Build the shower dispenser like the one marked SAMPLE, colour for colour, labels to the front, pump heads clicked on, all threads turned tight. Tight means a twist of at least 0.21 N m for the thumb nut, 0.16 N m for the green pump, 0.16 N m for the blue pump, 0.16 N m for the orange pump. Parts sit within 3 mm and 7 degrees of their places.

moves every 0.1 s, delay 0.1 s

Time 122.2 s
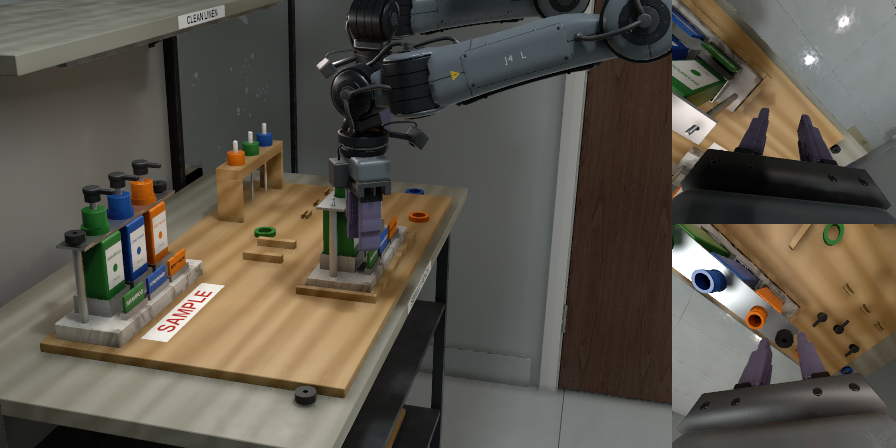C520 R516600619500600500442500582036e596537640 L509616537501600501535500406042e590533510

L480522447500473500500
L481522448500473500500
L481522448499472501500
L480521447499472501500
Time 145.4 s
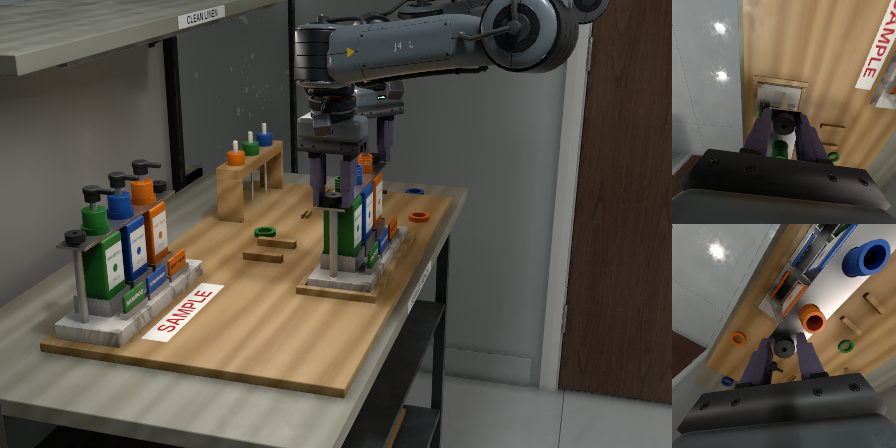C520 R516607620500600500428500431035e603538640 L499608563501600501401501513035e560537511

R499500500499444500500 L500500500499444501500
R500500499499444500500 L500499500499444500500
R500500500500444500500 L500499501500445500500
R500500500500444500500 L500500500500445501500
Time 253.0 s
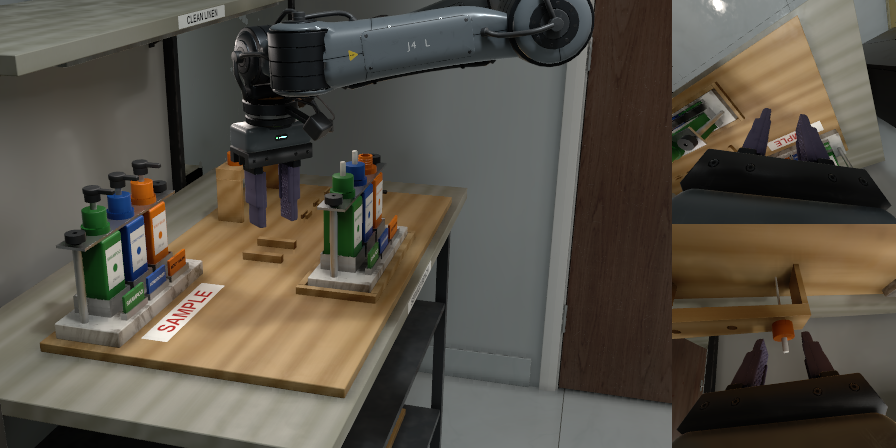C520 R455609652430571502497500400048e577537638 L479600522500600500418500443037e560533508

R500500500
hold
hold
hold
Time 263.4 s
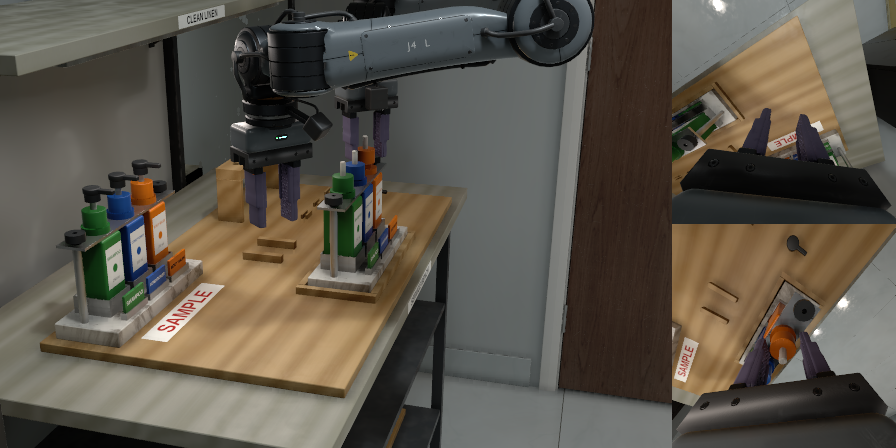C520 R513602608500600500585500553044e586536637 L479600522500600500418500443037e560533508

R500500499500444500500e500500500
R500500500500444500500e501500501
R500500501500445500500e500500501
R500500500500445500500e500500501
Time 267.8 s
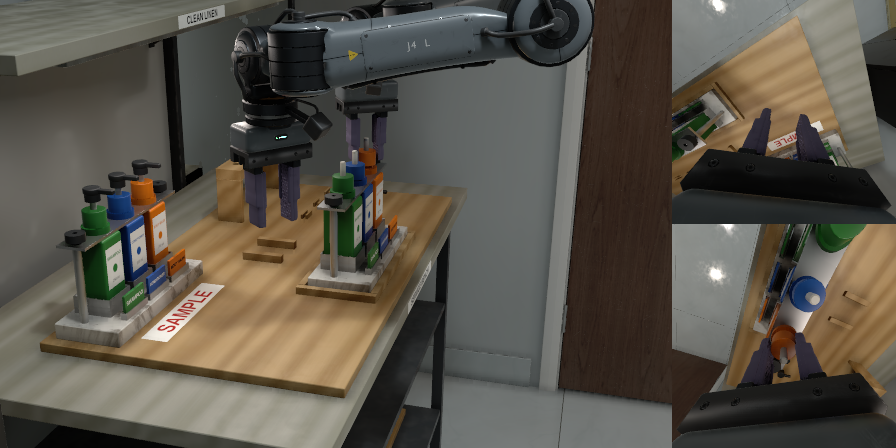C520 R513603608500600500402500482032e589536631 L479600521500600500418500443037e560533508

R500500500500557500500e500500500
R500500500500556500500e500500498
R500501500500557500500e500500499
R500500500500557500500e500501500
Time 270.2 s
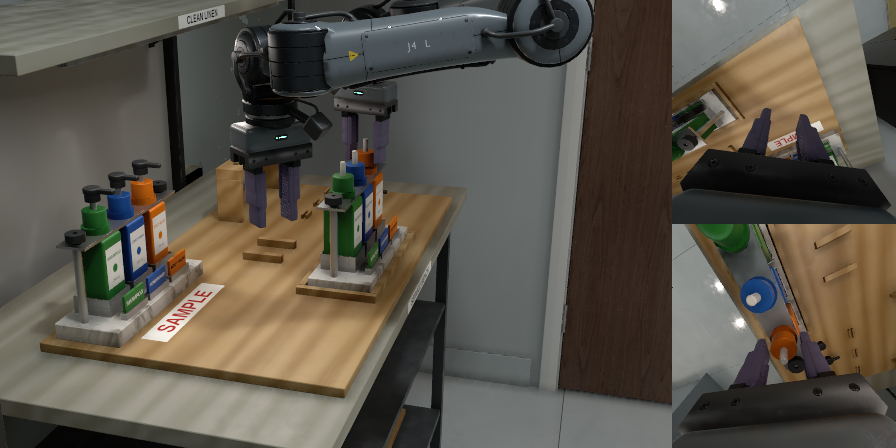C520 R512603608500600500409500541044e592535635 L479600522500600500418500443037e560534508

R500500500500445500500
R500500500500445500500
R500500500499445500500
R500500500499445500500
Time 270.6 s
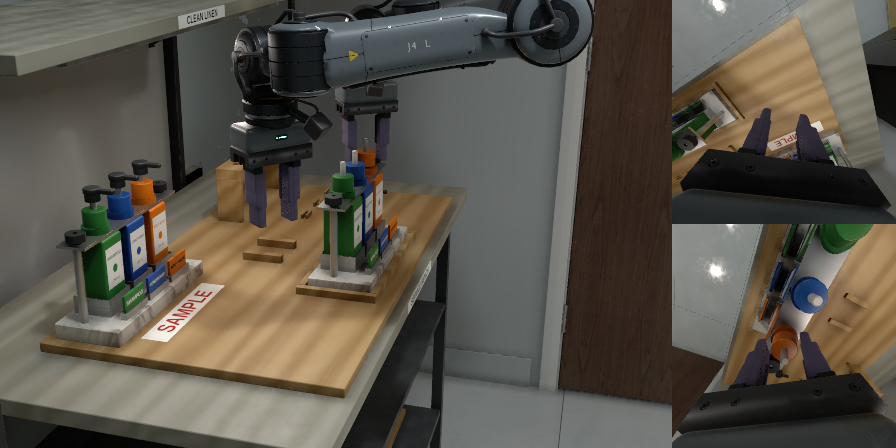C520 R513603608500600501409500459044e595534638 L479600522500600500418500443037e560534508

R500500499500445500500
R500500500500445500500
R499499500500445500500
R500500499500445500500
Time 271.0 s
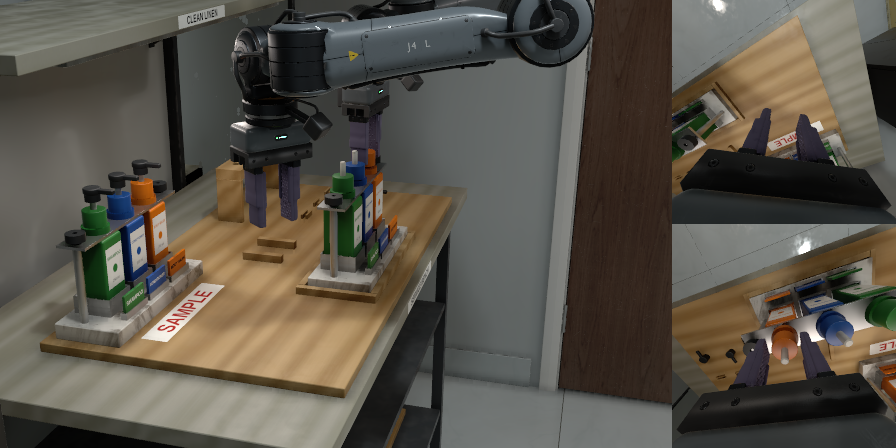C520 R512603608500600500470500405044e596533639 L479600522500600500418500443037e560534508

R500500500500445500500
R500500500500445500500
R500500500500445500500e491502497
R500500500500445499500
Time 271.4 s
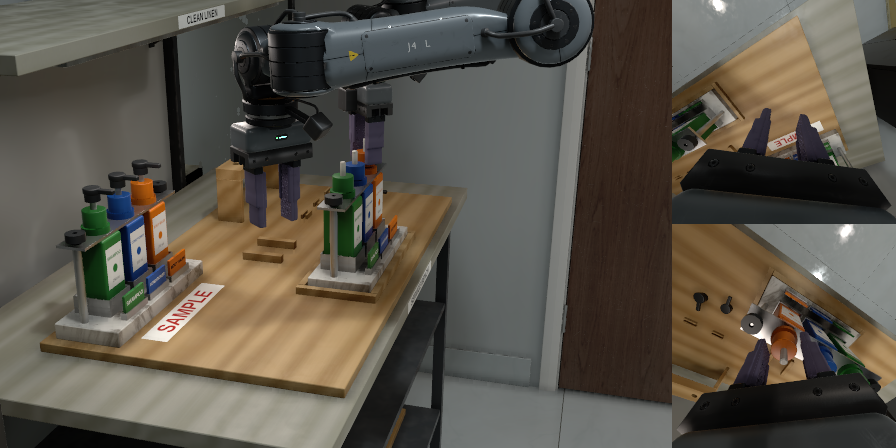C520 R513603608499600500551500414044e595534639 L480600522500600500418500443037e560534508

R500500500500445499500
R500500499500445500500
R500500500500445500500
R500500500500445499500
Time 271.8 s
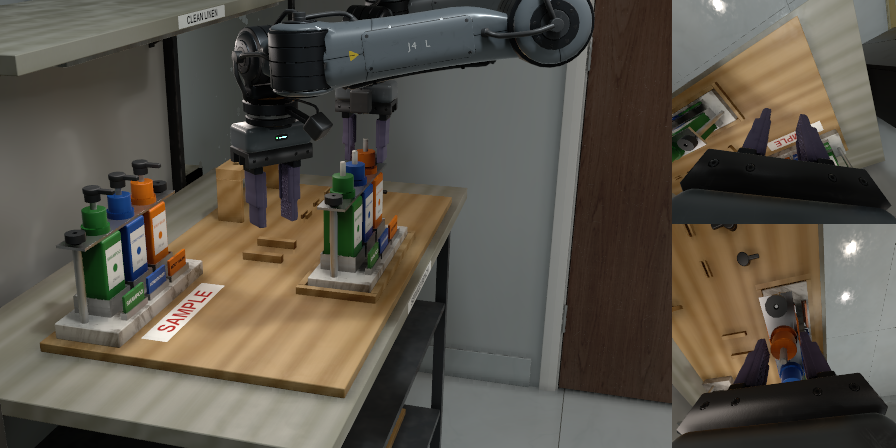C520 R512603608499600500598501481044e590535639 L479600522500600500418500443037e560534508

R500500500500444499500
R500500500500445500500e491501502
R500500501500445500500e498499502
R501501499500445499500e500499499
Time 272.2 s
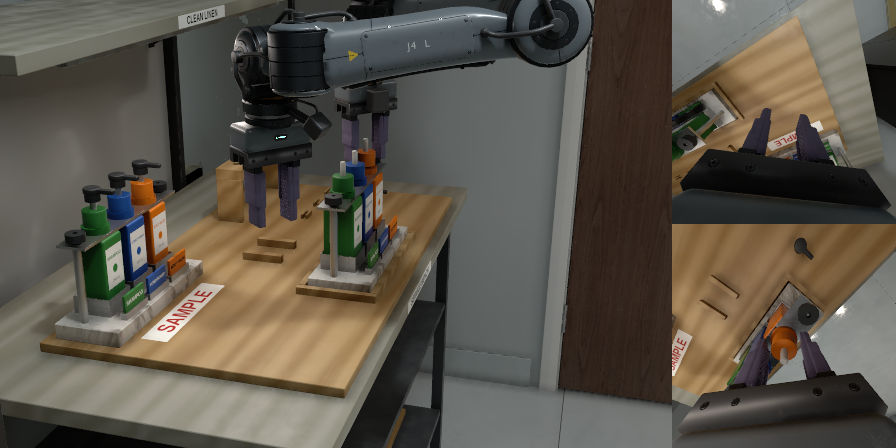C520 R513603608500600500572500569044e585536640 L479600522500600500418500443037e560534508

R500500499500445500500e500500499
R500500500500445500500e501501499
R500500501500444500500e501500499
R500500500499446500500e500499500
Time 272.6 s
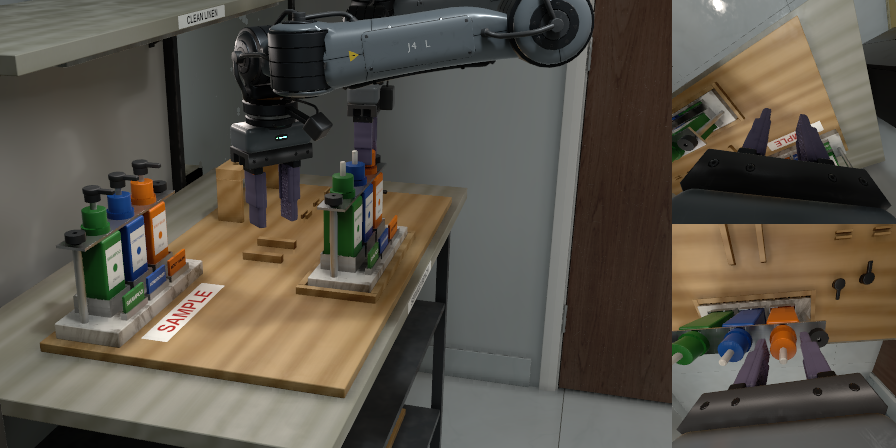C520 R513603608500600500507500600044e585536639 L480600522500600500418500443037e560534508

R500500500500454500500e499500501
R500500501500465500500e500500501
R500500500500480500500
R500500500500493500500
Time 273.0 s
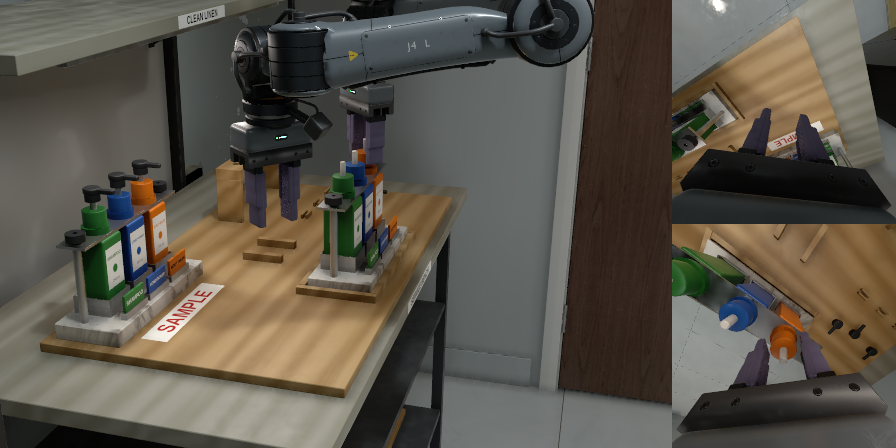C520 R513603608500600500446500584044e585536640 L479600522500600500418500443037e560533508

hold
hold
R500500499500501500482
hold
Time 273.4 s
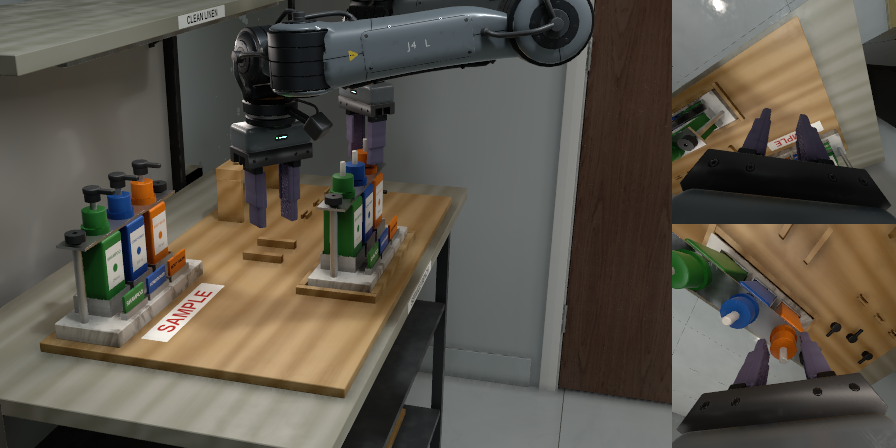C520 R512603608500600500445500584044e584536640 L479600522500600500418500443037e560533508

R500500500500500500500
hold
hold
hold
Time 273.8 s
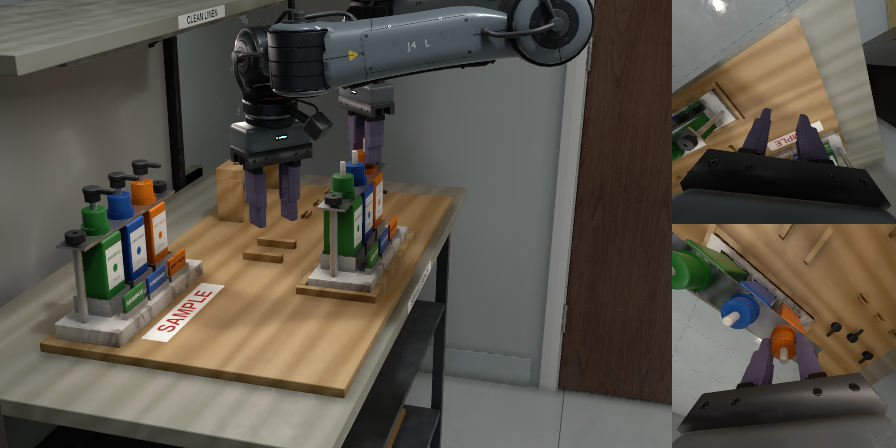C520 R513603608500600500446500584032e584536640 L479600522500600500418500443037e560533508

R500500500500502500500
R500500500500514500492
R500500500500528500500
R500500500500540500500
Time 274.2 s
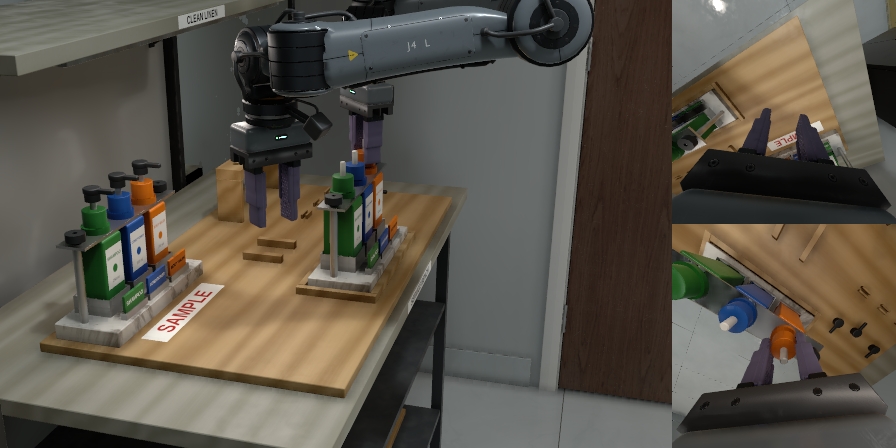C520 R512603608500600500459500591032e585536639 L479600522500600500418500443037e560533508

R500500500500549500500
R500500500500553500500
R500500500501554500500
R500500500500554500500
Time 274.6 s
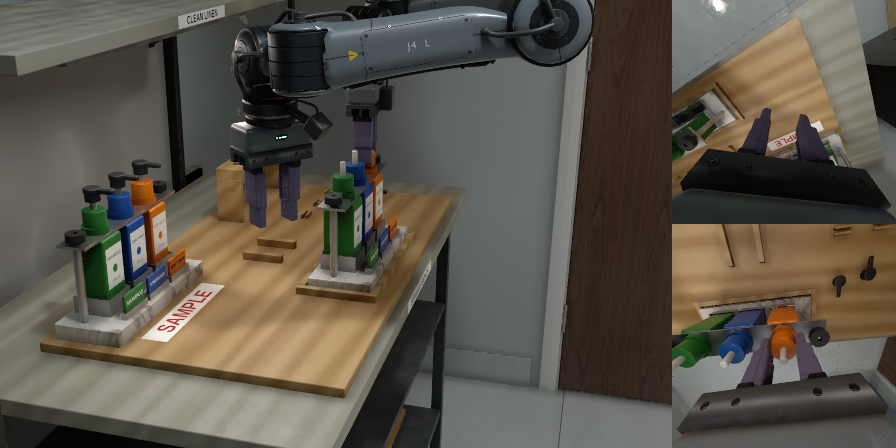C520 R512603608500600500531500595032e591535638 L479600522500600500418500443037e560533508

R500500500500554500500
R500500500501554500500
R500500500501554500500
R500500501500554500500
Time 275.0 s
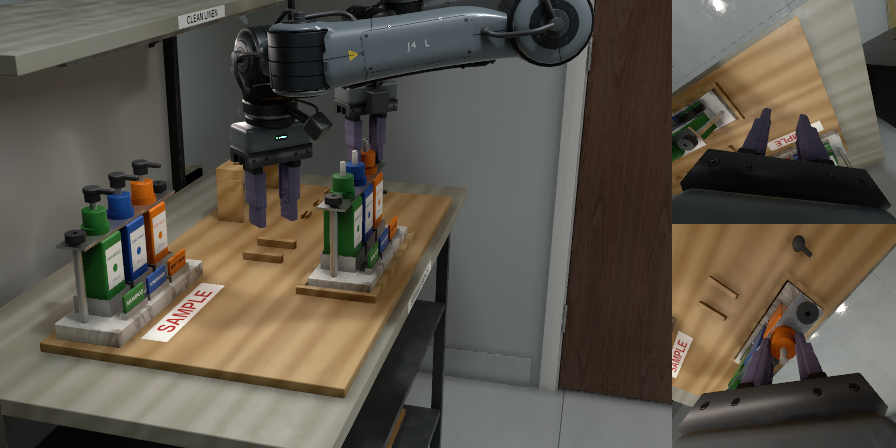C520 R512603607500600500591500541032e594534638 L479600522500600500418500443037e560533508

R500500500500554500500
R500500500500554500500
R500500500500553500500
R500500500500554500500
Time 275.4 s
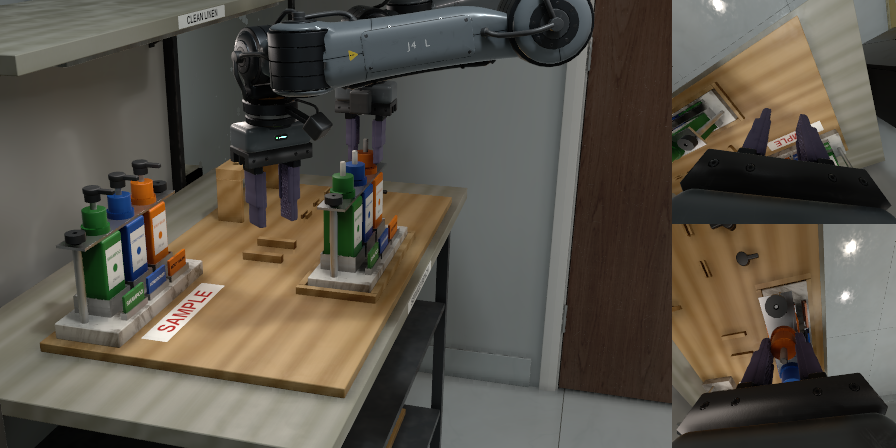C520 R512603608500600500592500461032e596533638 L479600522500600500418500443037e560533508

R500501500501554500500
R500501500500554500500
R500500500500554500500
R500500500500554500500
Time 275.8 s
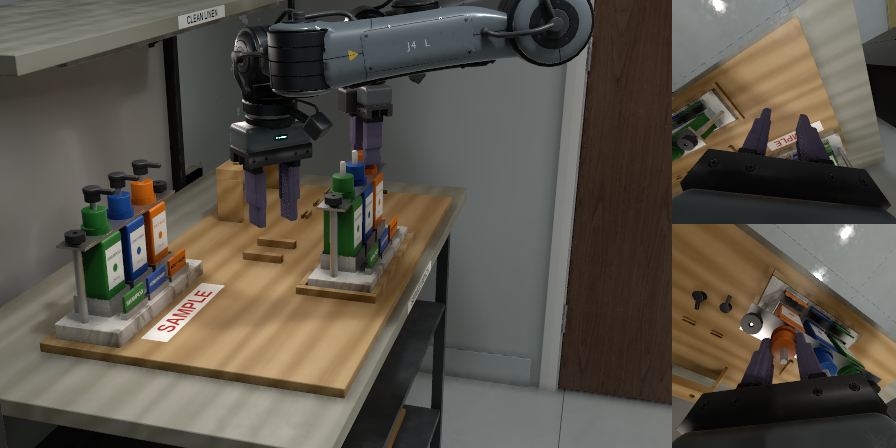C520 R512604608499600500534500406032e596533638 L479600522500600500418500443037e560533508

R500500500500554500500e492503490
R500500500500554500500
R500500500500554500500
R500500501500553500500
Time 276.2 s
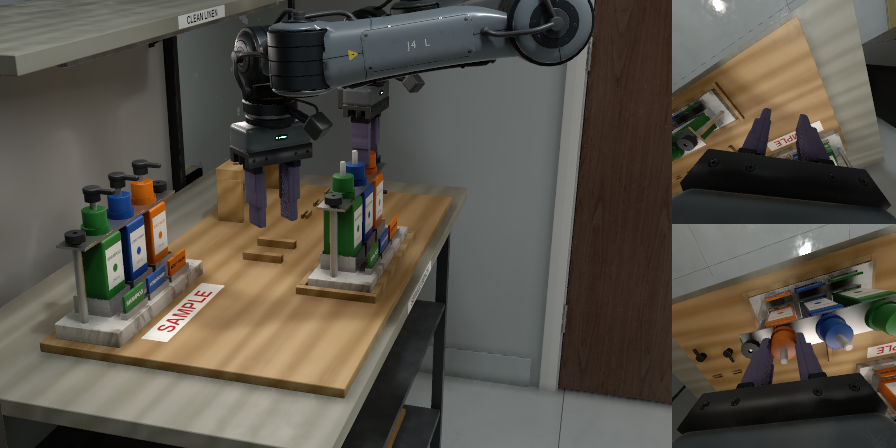C520 R512604608500600500454500411032e593534634 L479600521500600500418500443037e560533508

R500500500500554500500
R500501500500554500500
R500501500500554500500e493502489
R500500500500553500500e496502498
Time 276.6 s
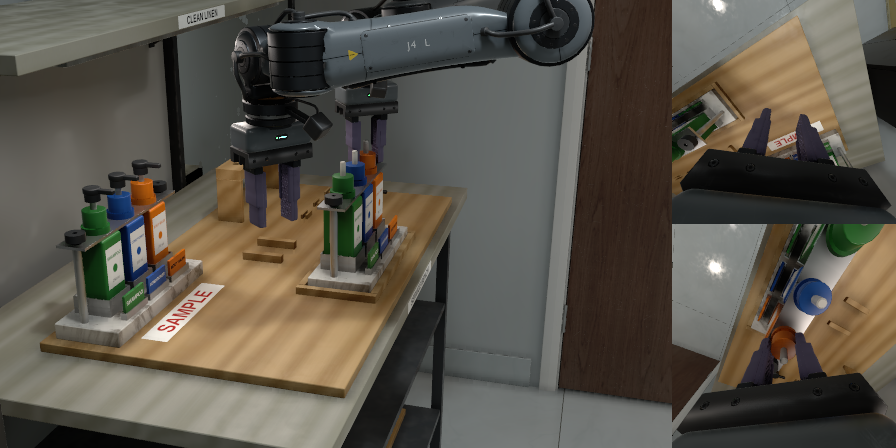C520 R512604608500600500404500474032e590535628 L479600522500600500418500443037e560533508

R500500501500552500500e500500499
R500500500500549500500e501500500
R500500500500545500500e500500502
R500500500500544500500e500501503
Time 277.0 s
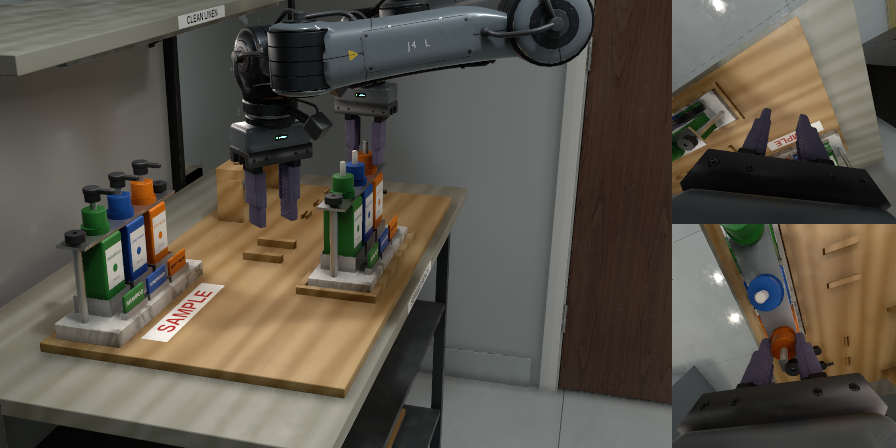C520 R512604607500600500411500547033e589536627 L479600521500600500418500443037e560533508

R500500500500544500500e500500501
R501500501500545500500e499500498
R500500500500541500500e499500497
R500500500500526500500
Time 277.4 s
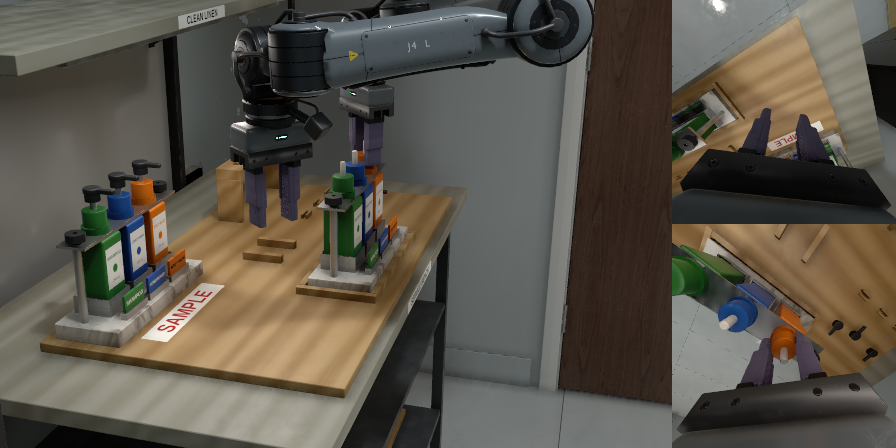C520 R512604608500600500456500590032e589536627 L479600521500600500418500443037e560534508

hold
hold
hold
R500500500500502500512
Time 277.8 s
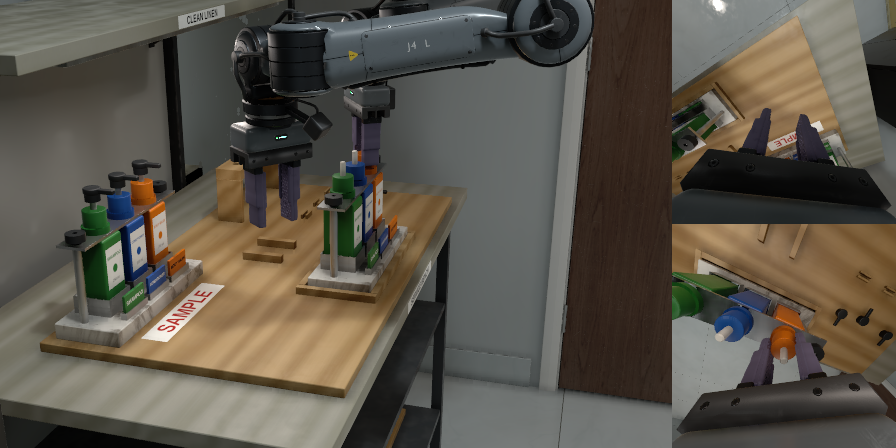C520 R513604608500600500469500595032e589536627 L479600522500600500418500443037e560534508

hold
hold
hold
hold
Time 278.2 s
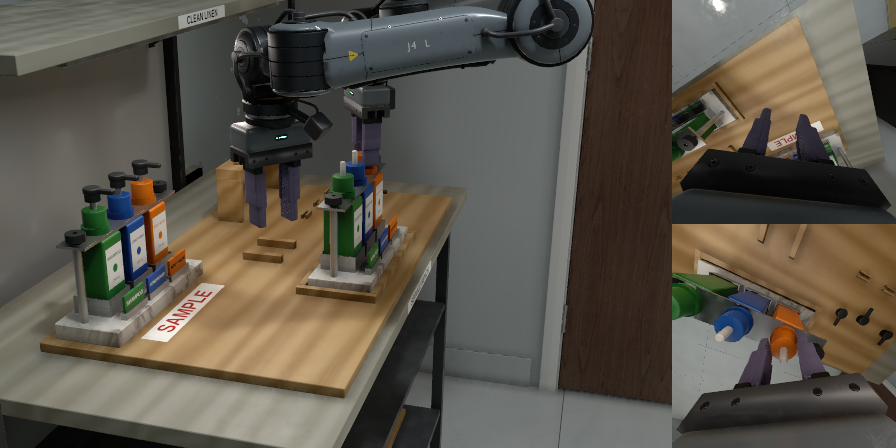C520 R513604608500600500470500595043e589536627 L479600522500600500418500443037e560534508

hold
R500500500500499500500
R500500500500491500500
R500500500500483500500
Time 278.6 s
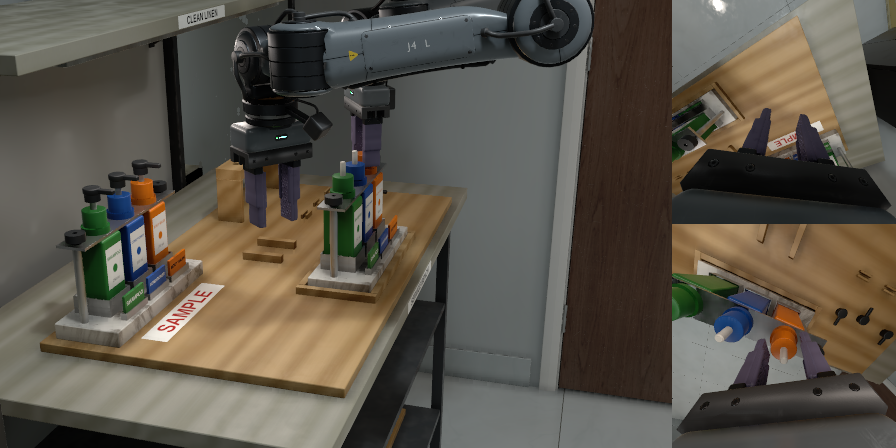C520 R512604608500600500468500595044e589536626 L479600522500600500418500443037e560534508

R500500500500474500500
R500499500500466500500
R500498500500462500500
R500494501500464500500
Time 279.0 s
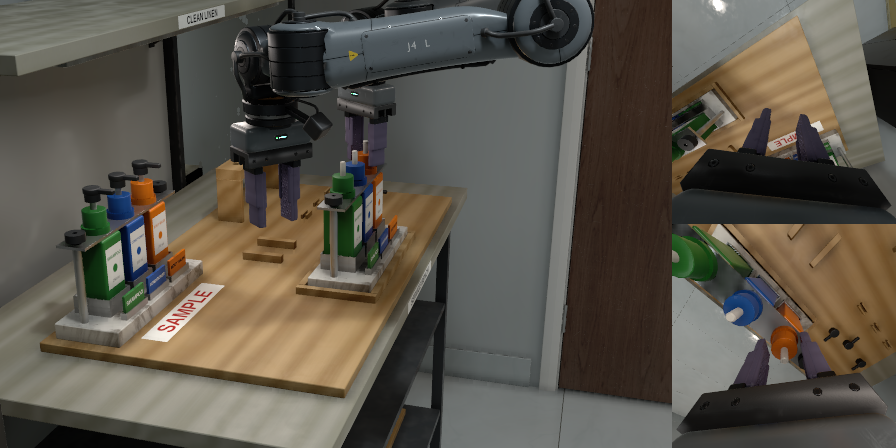C520 R513604608500600500431500573044e590535631 L479600522500600500418500443037e560534508

R499476500500475500500
R499458503500485500500e484495552
R498460514500480500500e493493540
R498474521499470499500e506495516
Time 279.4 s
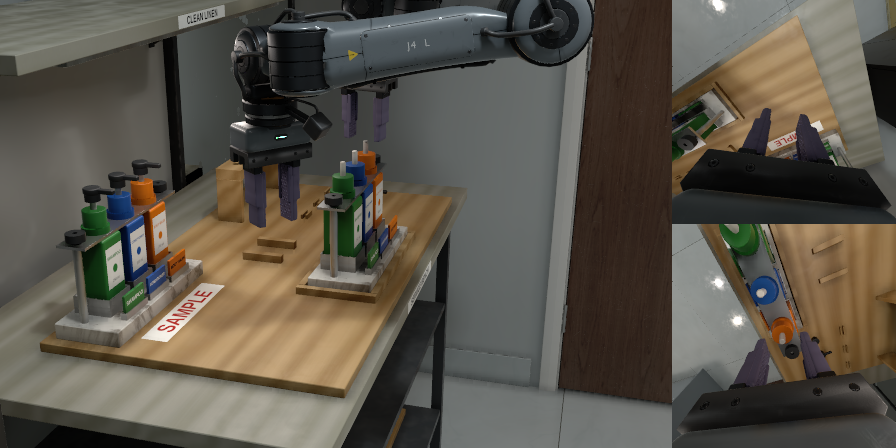C520 R512591609500600501410499543044e587534647 L479600522500600500418500443037e560533508

R497496524499464499500
R495515526500463500500
R496529526500462500500
R496536527500462500500
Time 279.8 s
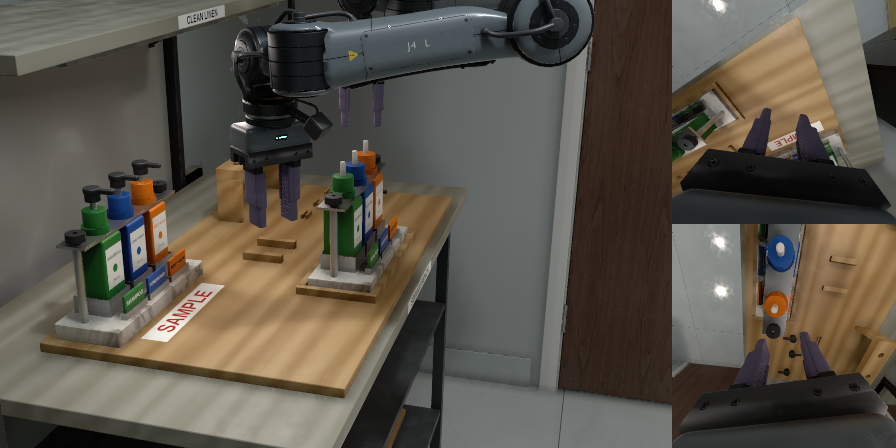C520 R510592620500600500401500490044e593533645 L480600522500600500418500443037e560533508

R496542527500462500500
R496546527501462501500
R497548526501462501500
R497548526500461501500
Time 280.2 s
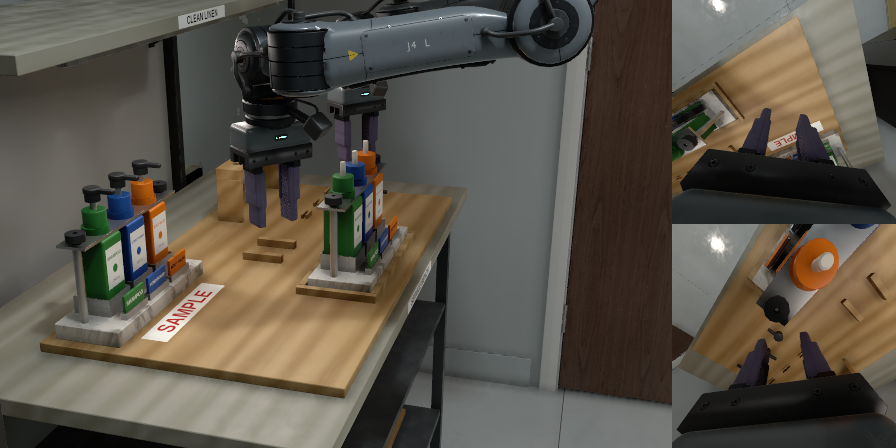C520 R509611632500600500422500437044e596534625 L479600521500600500418500443037e560533508

R495545526500462501500
R496542524500466500500
R497534517500477500500
R498525509500488501500
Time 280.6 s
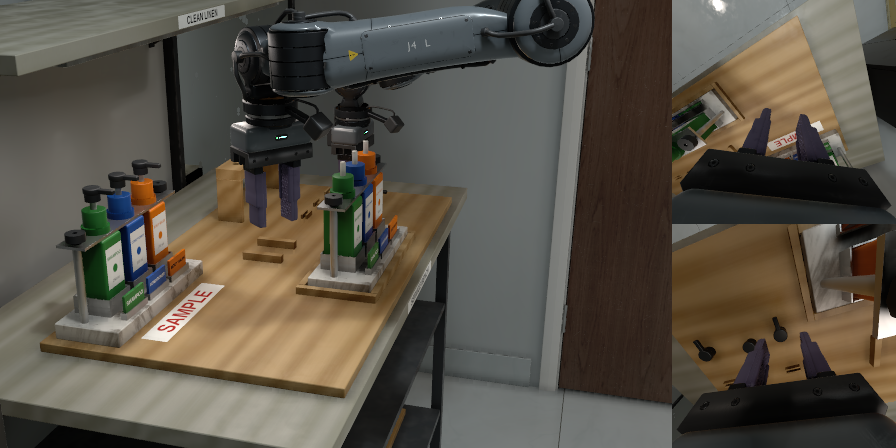C520 R508631642501600500465500406044e588536625 L479600522500600500418500443037e560533508

R500513502500495501500
R500503501
hold
hold
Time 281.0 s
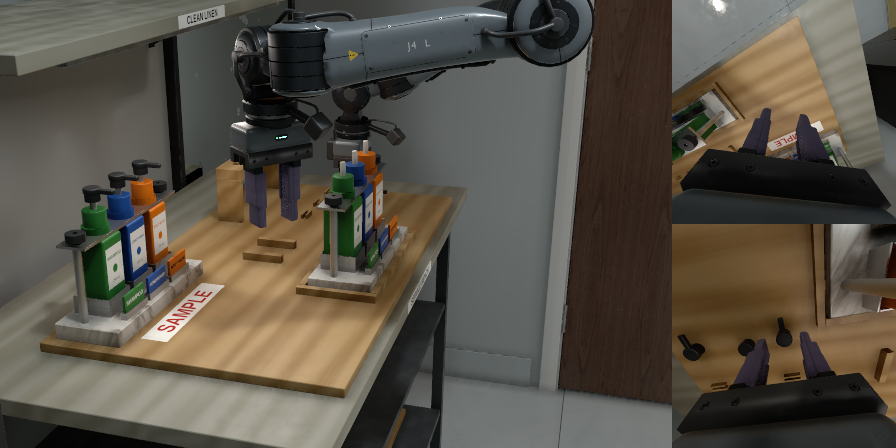C520 R507635644500600500472500404044e585536628 L479600522500600500418500443037e560533508

R500508500500501500494
R499516500
R499517500
R499514500
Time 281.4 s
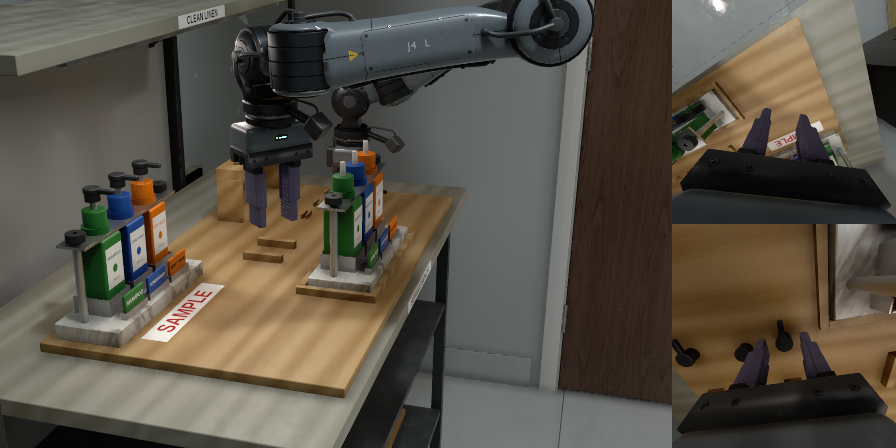C520 R507640644500600500471500404040e583537628 L479600522500600500418500443037e560533508

R500508500
hold
hold
hold
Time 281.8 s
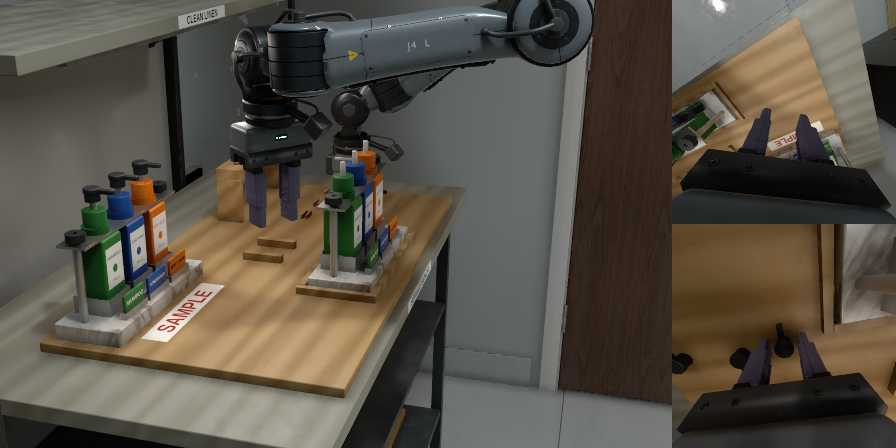C520 R507643644500600500471500404038e581537629 L479600522500600500418500443037e560533508

hold
R500500500500500500462
hold
hold
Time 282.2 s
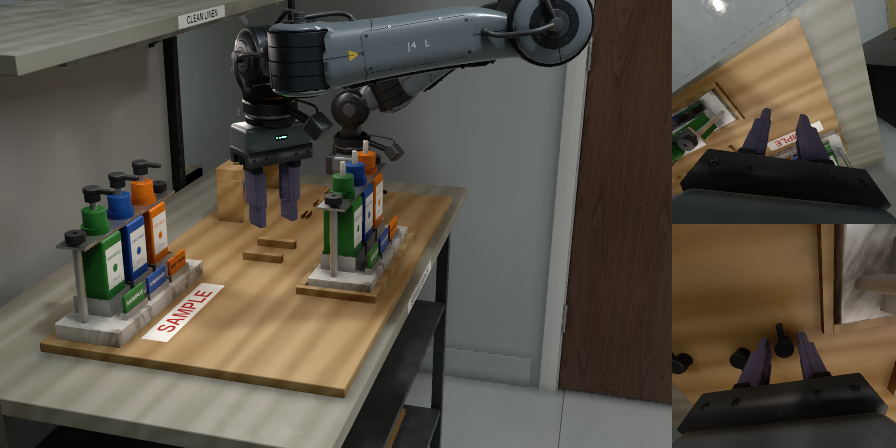C520 R507643644499600500471500404038e581537629 L479600522500600500418500443037e560533508

hold
hold
hold
hold
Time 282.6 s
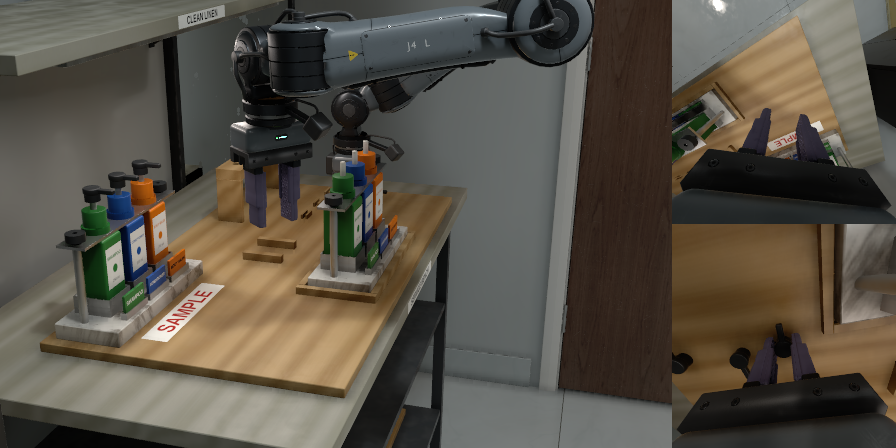C520 R507643644499600500471500404022e581537629 L479600522500600500418500443037e560533508

hold
R499492499
R498479497500501500500
R495467489500502500500
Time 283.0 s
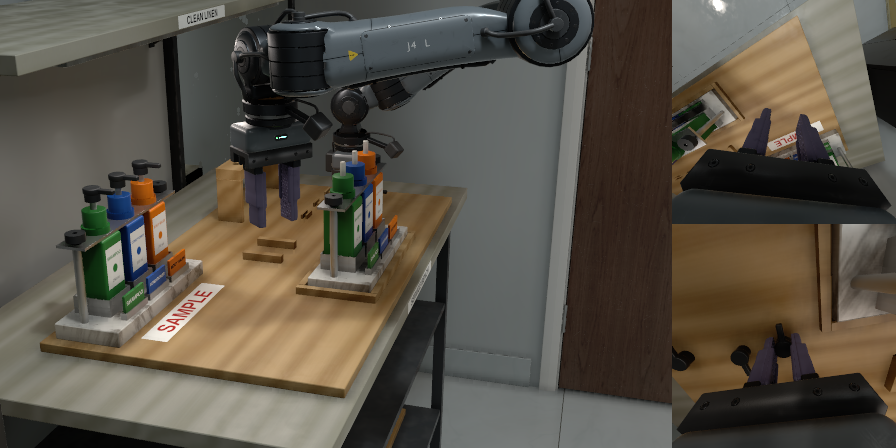C520 R507640643499600500471500404022e582537628 L479600522500600500418500443037e560533508

R490458476500504499500
R486454466500505499500
R484453462500506500500
R485454461500506500500
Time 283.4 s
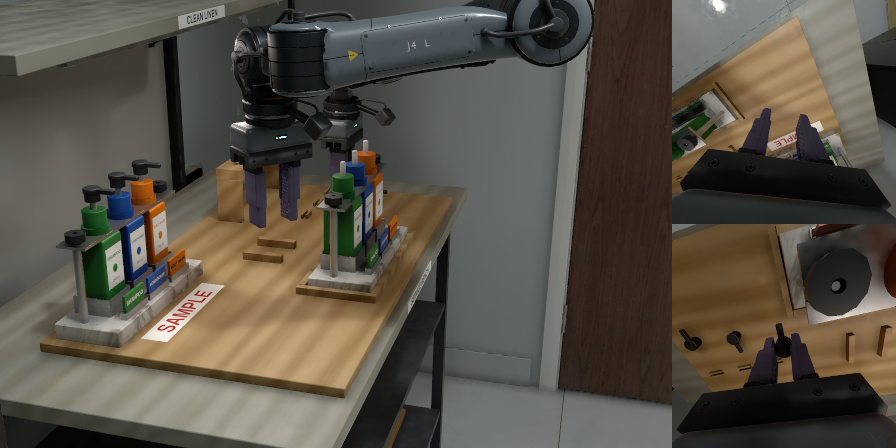C520 R502621632500600500466500406022e587536626 L479600521500600500418500443037e560533508

R485454459500506500500
R488457456500507500500
R492461453500508499500
R498466449500508499500
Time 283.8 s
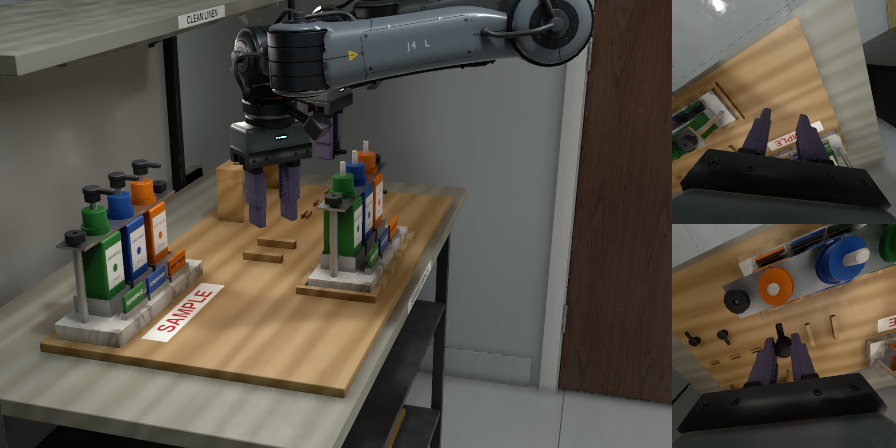C520 R496602614499600501456500410022e585536631 L479600522500600500418500443037e560533508

R504472446499508500500
R510478444499508500500
R513482444500508500500
R511490453500507500500
